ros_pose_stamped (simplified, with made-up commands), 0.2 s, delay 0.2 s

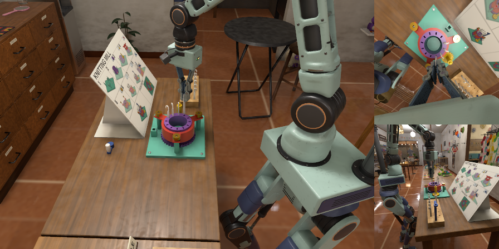R 284 -336 1029, 0 0 -100, 65 -76 0, 2. Base. Camera 532 463 1573, -24 -74 -63, -95 30 0
pose: {position: {x: 0.2840, y: -0.3355, z: 1.0290}, orientation: {x: -0.939, y: -0.344, z: 0.001, w: 0.001}}
gripper: {position: 0.0024}
base: {forward: 0.0000, left: 0.0000, turn_left: 0.000}

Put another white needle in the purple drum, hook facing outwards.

pose: {position: {x: 0.2842, y: -0.3358, z: 1.0172}, orientation: {x: -0.940, y: -0.342, z: 0.000, w: 0.001}}
gripper: {position: 0.0000}
